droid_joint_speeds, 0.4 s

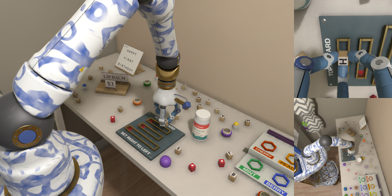R joints 34 43 21 107 -26 34 -124, 492 -130 789, 0 0 -100, -62 78 0, 13, tips 0 -16 147, 14 8 147, -10 5 145. Torso joints 507. Base. Camera -165 -361 1361, 75 34 -56, 42 -91 0

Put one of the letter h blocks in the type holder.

[0.04, 0.01, 0.01, 0.01, -0.03, -0.02, -0.07, 1.00, 0.000, 0.000, 0.000, 0.000, 0.000, 0.000, 0.000, 0.000, 0.000, 0.000, 0.000, 0.000, 0.000]
